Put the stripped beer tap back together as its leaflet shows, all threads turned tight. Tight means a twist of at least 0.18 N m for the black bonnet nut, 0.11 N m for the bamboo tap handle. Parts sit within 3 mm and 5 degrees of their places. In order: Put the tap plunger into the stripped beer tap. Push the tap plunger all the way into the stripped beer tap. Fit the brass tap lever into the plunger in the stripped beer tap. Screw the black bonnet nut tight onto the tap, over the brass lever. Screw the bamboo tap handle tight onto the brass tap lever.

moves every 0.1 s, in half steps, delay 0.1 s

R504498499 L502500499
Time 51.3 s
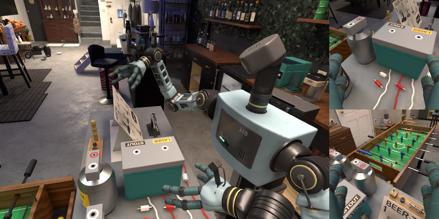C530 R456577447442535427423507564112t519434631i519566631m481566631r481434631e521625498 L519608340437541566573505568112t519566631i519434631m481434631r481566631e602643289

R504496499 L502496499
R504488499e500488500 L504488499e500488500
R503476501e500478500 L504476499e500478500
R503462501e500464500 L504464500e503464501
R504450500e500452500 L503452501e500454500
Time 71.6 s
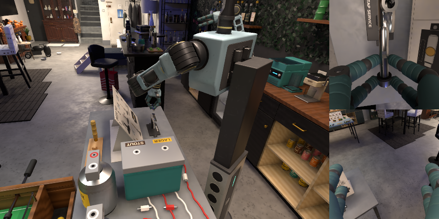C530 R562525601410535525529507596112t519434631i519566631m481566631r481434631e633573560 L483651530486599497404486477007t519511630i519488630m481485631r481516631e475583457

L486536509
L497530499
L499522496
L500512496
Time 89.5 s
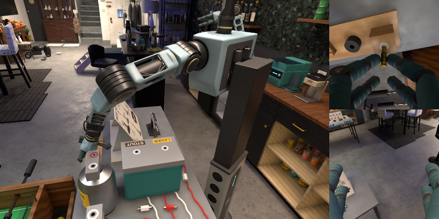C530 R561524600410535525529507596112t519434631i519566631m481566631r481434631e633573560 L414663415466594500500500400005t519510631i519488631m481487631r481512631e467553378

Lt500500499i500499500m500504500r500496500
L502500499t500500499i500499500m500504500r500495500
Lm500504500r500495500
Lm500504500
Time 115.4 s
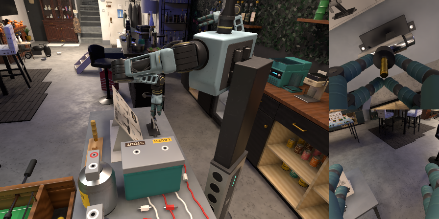C530 R562525601410535525529507596112t519434631i519566631m481566631r481434631e633573560 L493650505500600499527501596023t519519631i519480631m481493627r481507628e457564445

L499498498500496500500t500501500i500499500m500499500r500501500
L500498506500452500500t500503500i500497500m500497500r500503500
L501498515500404500500t500505500i500495500m500494500r500506500e507514506
L497498520500368500500t500507500i500493500m500487502r500513502e509518507
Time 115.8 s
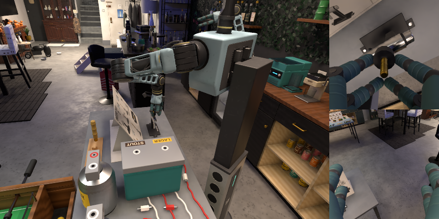C530 R562525601410535525529507596112t519434631i519566631m481566631r481434631e633573560 L493650506500600499517501599028t519522631i519478631m481491627r481509628e458565445

L493498520501354502500t500504500i500496500m500486503r500514503
L490498519501352502500t500501500i500499500m500489503r500511503
L486498514501352502500m500493502r500507502
L481498511501350502500m500496501r500504501
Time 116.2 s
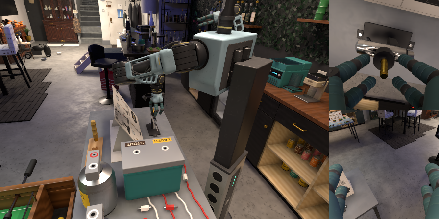C530 R562525601410535525529507596112t519434631i519566631m481566631r481434631e633573560 L492650509500600499437501578037t519527631i519473631m481478630r481523630e459569445

L477498507500350500500
L475500503500350500500
L475500497502350499500m500499500r500501500e504520483
L478500491501350502500
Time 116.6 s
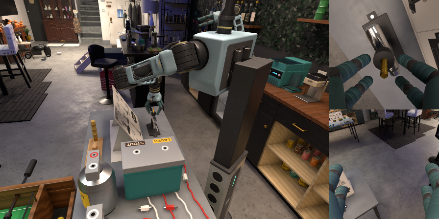C530 R562525601410535525529507596112t519434631i519566631m481566631r481434631e633573560 L488649511501600499400501500037t519526631i519474631m481475631r481525631e461574442

L480500486501350502500
L483498483500350500500
L485498478500352500500
L488500474500352500500
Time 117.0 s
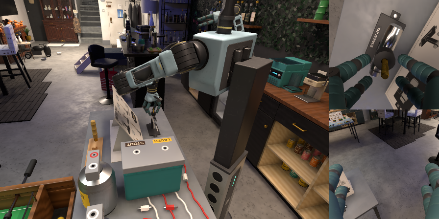C530 R562525601410535525529507596112t519434631i519566631m481566631r481434631e633573560 L485649509500600500437500422037t519526631i519474631m481474631r481526631e461578437

L494500472501350502500e508522469
L500500472501350502500e510522470
L505500474500350500500e513524472
L511500477500350500500e518528474
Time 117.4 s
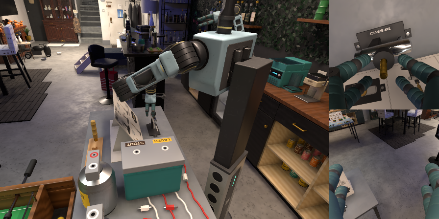C530 R562525601410535525529507596112t519434631i519566631m481566631r481434631e633573560 L484649505500600500521500402036t519526631i519474631m481474631r481526631e463582432

L516500479500350500500e521532477
L519500482500350500500e525534480
L520500486501360502500t500495500i500505500m500504500r500495500
L514500491501400502500
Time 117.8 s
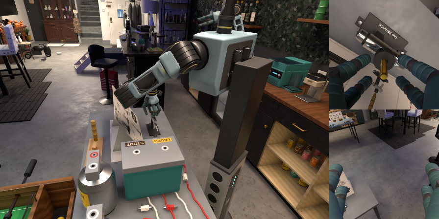C530 R562525601410535525529507596112t519434631i519566631m481566631r481434631e633573560 L486649502500600500589500455036t519526631i519474631m481474631r481526631e467588428

L509502495t500495500i500505500m500504500r500495500
L503500497500482500500t500495500i500505500m500504500r500495500
Lt500495500i500505500m500504500r500495500
Lt500501500i500499500m500504500
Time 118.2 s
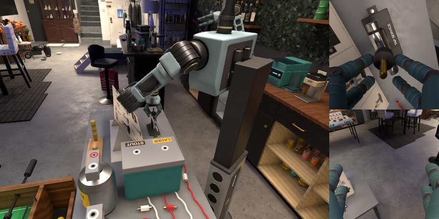C530 R562525601410535525529507596112t519434631i519566631m481566631r481434631e633573560 L488650502500600500599500486026t519520631i519479631m481479631r481519631e469589428

Lt500496499i500505498m500503499r500496499
Lt500491497i500514496m500510497r500489496
Lt500486495i500521492m500517493r500483492
L495500498500526500500t500485494i500522491m500516493r500484492
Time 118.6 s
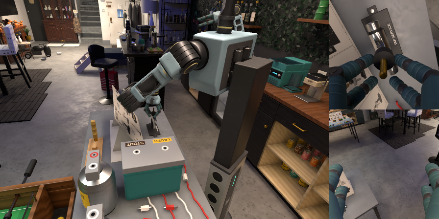C530 R562525601410535525529507596112t519434631i519566631m481566631r481434631e633573560 L488650502500600500599500486023t519520631i519480631m481487629r481511629e469589428

L487500500500574500500i500521492m500510496r500490496
L482500504500616500500t500487496i500520493m500505498r500495499
L480500510502640499500i500519493r500496499
L482500515502646499500t500488496m500504498e474464523
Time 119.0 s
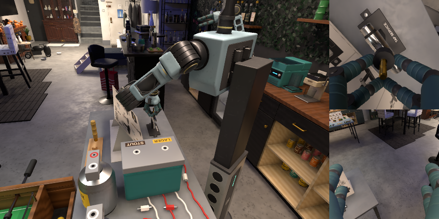C530 R562525601410535525529507596112t519434631i519566631m481566631r481434631e633573560 L486650502499600500583500445023t519519631i519480631m481493627r481505627e466586429

L487500518500648500500t500489496i500517494m500503499r500498499e477464530
L493500520500650500500m500502499e480466533
L498500522500650500500t500490497i500516495r500499500
L502500523500650500500i500515495m500501499
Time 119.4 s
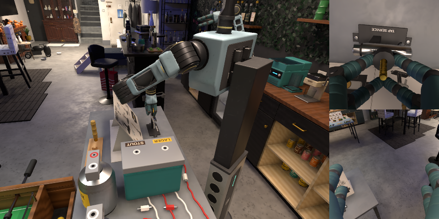C530 R561525601410535525529507596112t519434631i519566631m481566631r481434631e633573560 L483650506500600500510500401023t519519631i519480631m481492627r481505627e462580434

L508500521500650500500
L513500518500650500500m500501500r500499499
L518500514500650500500
L521500511500650500500e495474532
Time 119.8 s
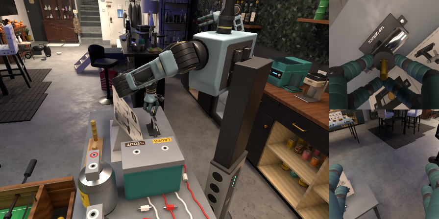C530 R562525601410535525529507596112t519434631i519566631m481566631r481434631e633573560 L485650510500600500429500430023t519519631i519480631m481492627r481506627e461576440

L524500506500648500500
L524500502500648500500t500490497i500514496
L526500495500648500500
L524500489500650500500r500499500
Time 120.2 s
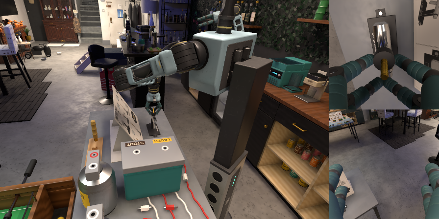C530 R562525601410535525529507596112t519434631i519566631m481566631r481434631e633573560 L489650511500600500401500510023t519519631i519480631m481492628r481506627e460572444

L522500485500650500500
L518500480500650500500e490472508
L515500477499650498500e489470506
L509500473499650498500e488470502
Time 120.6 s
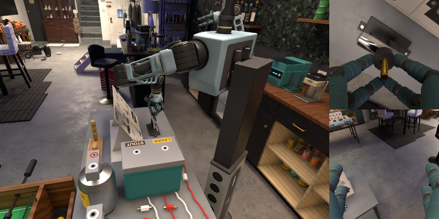C530 R562525601410535525529507596112t519434631i519566631m481566631r481434631e633573560 L492650509499600500446500584023t519519631i519480631m481492628r481506627e459568445

L505500473499648498500e487468500
L500500477500622500500t500491497i500513496m500499500r500501500e490476497
L498500484500576500500
Lt500495499i500507498m500501500r500500499
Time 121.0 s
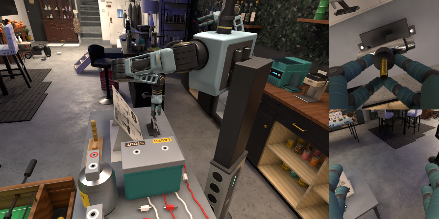C530 R562525601410535525529507596112t519434631i519566631m481566631r481434631e633573560 L493650505500600500523500597023t519519631i519480631m481491628r481507627e457563445

L500498496t499500500i500501500m500501500r500499500
L500498500500476500500t500502500i500498500m500498500r500502500
L501498508500432500500t500504500i500496500m500496500r500504501
L501498515502392499500t500507500i500493500m500488502r500513502
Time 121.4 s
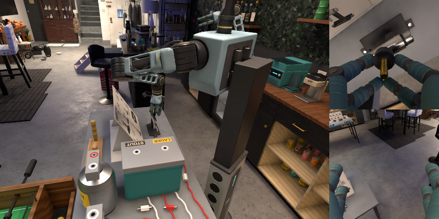C530 R562525601410535525529507596112t519434631i519566631m481566631r481434631e633573560 L493650505500600499524501597027t518522631i519478631m481491628r481508627e457564445

L498498518502372499500i500495500m500487503r500514503
L494498519500364500500t500502500i500498500m500488503r500513503
L489500517500364500500r500509502e510522503
L486500514500364500500m500495501e509520501
